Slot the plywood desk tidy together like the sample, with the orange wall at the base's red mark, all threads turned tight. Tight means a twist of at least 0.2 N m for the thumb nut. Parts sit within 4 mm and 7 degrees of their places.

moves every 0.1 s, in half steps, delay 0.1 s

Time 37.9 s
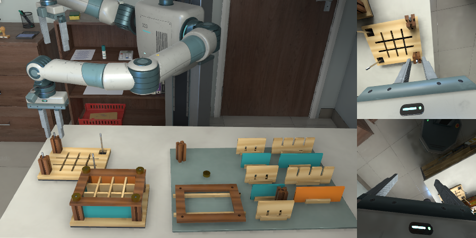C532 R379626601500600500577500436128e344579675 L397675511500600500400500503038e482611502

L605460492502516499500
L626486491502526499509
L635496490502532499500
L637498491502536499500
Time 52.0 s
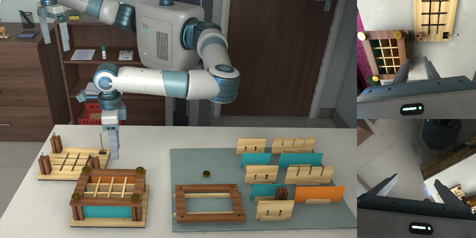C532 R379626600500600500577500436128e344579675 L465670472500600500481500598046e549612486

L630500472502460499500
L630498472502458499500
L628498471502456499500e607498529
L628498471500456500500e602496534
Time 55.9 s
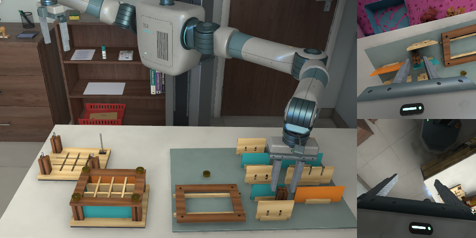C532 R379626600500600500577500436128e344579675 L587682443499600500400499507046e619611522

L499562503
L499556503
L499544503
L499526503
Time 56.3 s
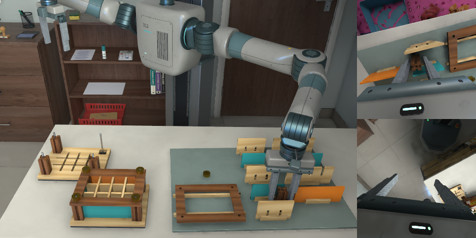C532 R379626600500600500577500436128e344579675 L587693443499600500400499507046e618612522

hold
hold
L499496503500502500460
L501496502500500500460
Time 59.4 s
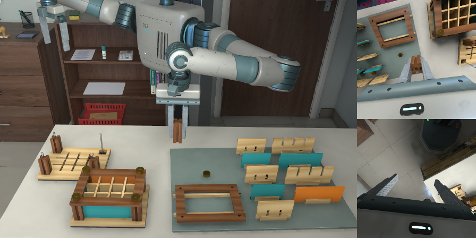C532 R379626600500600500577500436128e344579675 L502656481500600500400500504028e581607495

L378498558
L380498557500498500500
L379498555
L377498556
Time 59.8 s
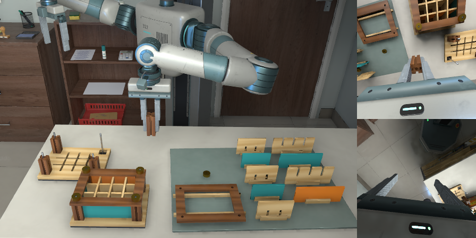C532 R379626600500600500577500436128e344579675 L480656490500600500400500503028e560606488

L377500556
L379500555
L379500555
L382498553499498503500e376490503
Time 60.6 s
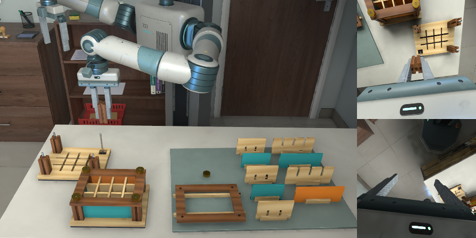C532 R379626601500600500577500436128e344579675 L438656509500600499400500502027e520603488

hold
hold
hold
hold
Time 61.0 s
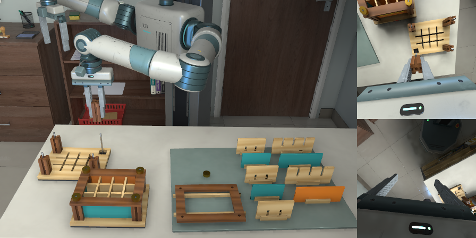C532 R379626601500600500577500436128e344579675 L437656509499600499400499502027e518603488

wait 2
L504498500
hold
L504498500
hold
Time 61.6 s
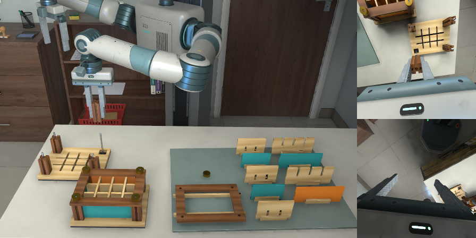C532 R379626601500600500577500436128e344579675 L437656509499600500400499502027e518603488

hold
L504516502502500499500
L504536502
L504554502
L501560502
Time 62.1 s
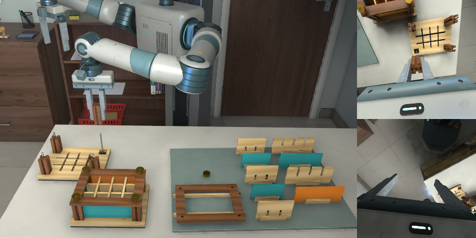C532 R379626600500600500577500436128e344579675 L437663509500600500400500502027e519607488

L501552502
L501542502
L503526501
L503518501
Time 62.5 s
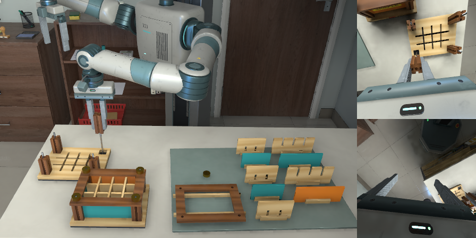C532 R379626600500600500577500436128e344579675 L437671509500600500400500502027e519611488

L503514501
L503514501
L503516501
L501516502
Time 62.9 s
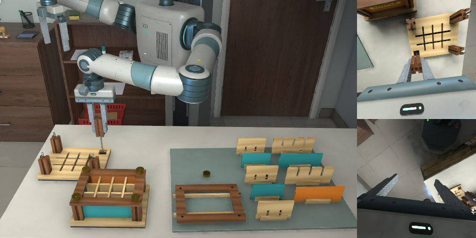C532 R379626601500600500577500436128e344579675 L437673509500600500400500502027e519613487

L501514502
L501512502
hold
L503502501
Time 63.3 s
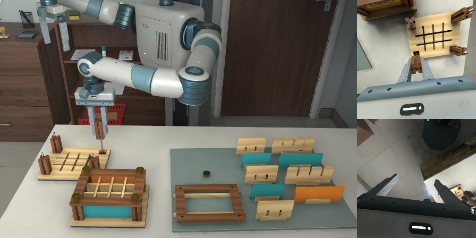C532 R379626600500600500577500436128e344579675 L437676510500600500400500502027e519615487

hold
hold
L503518501
L500540500
L500562500
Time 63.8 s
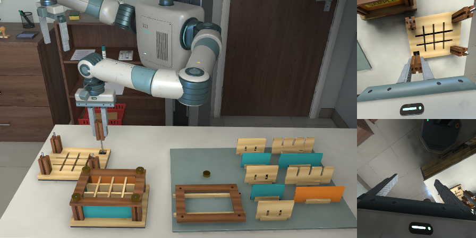C532 R379626601500600500577500436128e344579675 L437680509500600500400500502027e519616487

L501568502
L503562501
L503548501
L503530501
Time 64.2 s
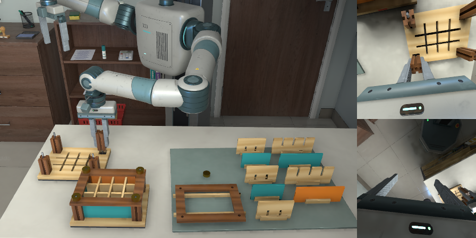C532 R379626600500600500577500436128e344579675 L437691509500600500400500502027e519623488

L503516501
L501510502
L503506501
L501504502
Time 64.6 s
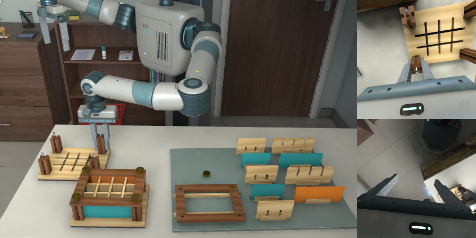C532 R379626600500600500577500436128e344579675 L437693509500600500400500502027e520624488

hold
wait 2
L503498501
L503502501
L503508501
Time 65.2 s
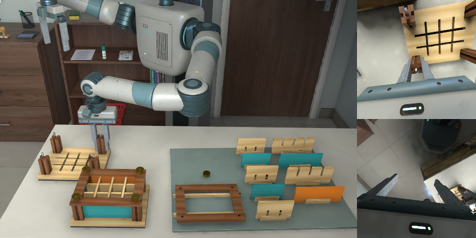C532 R379626601500600500577500436128e344579675 L437693510500600500400500502027e520625488

L503512501
L503510501
hold
hold
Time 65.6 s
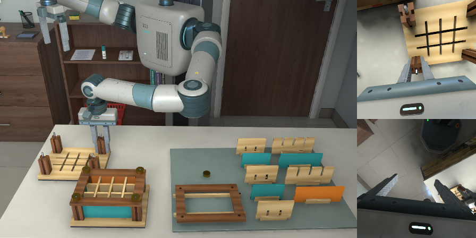C532 R379626601500600500577500436128e344579675 L437695509500600500400500502027e520626488

hold
hold
L501500502500500500510
hold
hold
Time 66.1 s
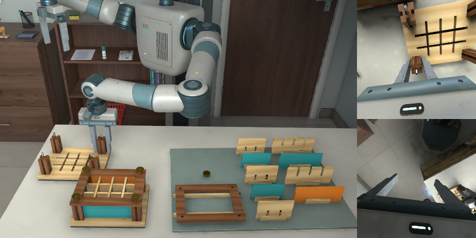C532 R379626600500600500577500436128e344579675 L437695510500600500400500502037e520626488

hold
L502482499
L502458499e496472498
L502422499
L501392502
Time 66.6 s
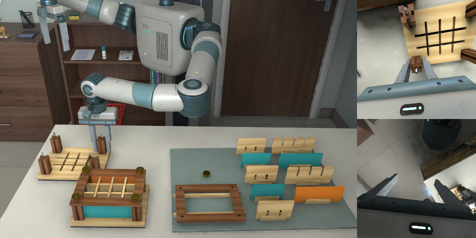C532 R379626600500600500577500436128e344579675 L437691509500600500400500502037e519622488

L517386501
L547402500
L582432497500506500500
L612464495500516500500
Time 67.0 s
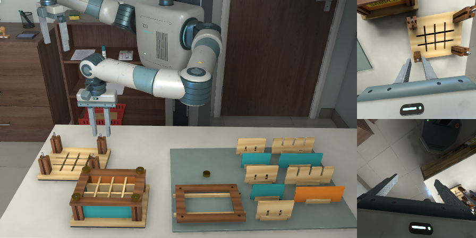C532 R379626601500600500577500436128e344579675 L441673509500600500400500502037e526612487

L630486494500526500489
L639498493502532499500
L639500493502534499500
L637500494502536499500e641500517
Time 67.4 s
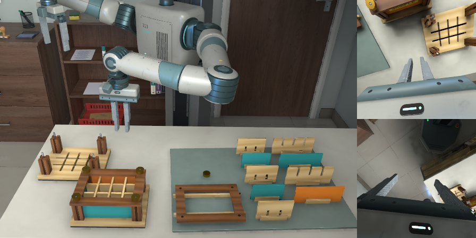C532 R379626600500600500577500436128e344579675 L464670508499600500402499518026e549613486

L637498494502538499500e638496526
L638498496502540499500
L638498496501540497500
L638500496499540498500
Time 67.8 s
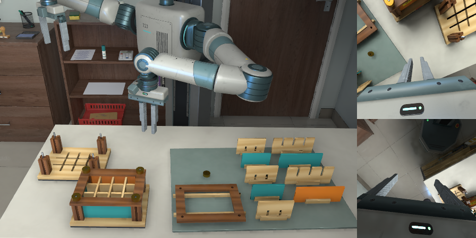C532 R379626600500600500577500436128e344579675 L491670506499600501410499543026e575612492

L637500494499538498500
L635498495500538500500
L635498495502536499500
L636500497501536497500
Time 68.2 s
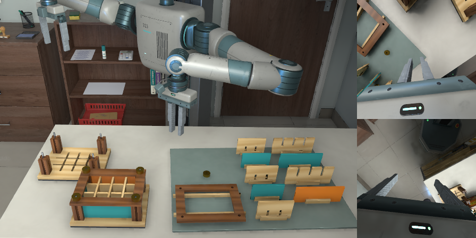C532 R379626600500600500577500436128e344579675 L512670505499600500421499561026e600612506

L635500499501534497500
L636500504499532498500
L637500506500530500500
L636502508500528500500e598496626
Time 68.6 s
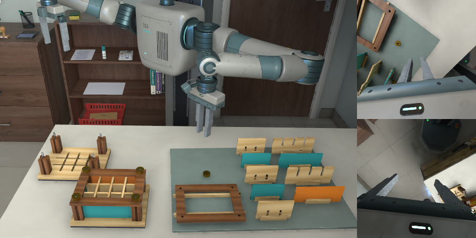C532 R379626600500600500577500436128e344579675 L540671505499600501437499577026e622610526

L636504511500528500500
L635506514499530498500
L634506517499534498500
L634506519501536497500
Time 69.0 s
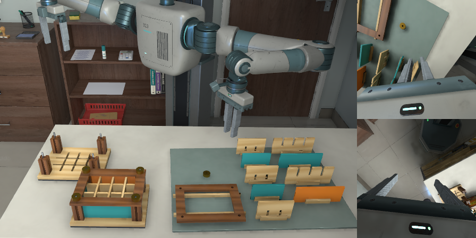C532 R379626600500600500577500436128e344579675 L564672506499600501452499588026e637610550

L634506519499536498500e541498625
L635506521499536498500e534506622
L635506521499538498500e525508618
L635506521499538498500e518506606
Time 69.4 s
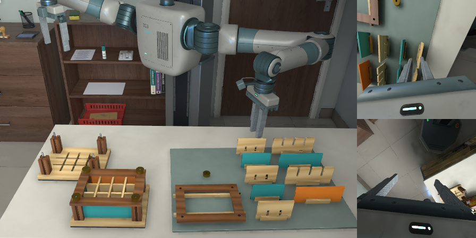C532 R379626600500600500577500436128e344579675 L588673510499600501473499596026e644610573

L633508522501534497500
L630506521499532498500
L615508519499526498500
L587504515500518500500e501506548
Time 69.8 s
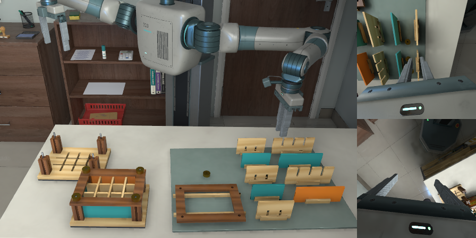C532 R379626600500600500577500436128e344579674 L611675513500600500492500600026e645610590

L553500510502510499500
hold
L508498502499502498500
hold
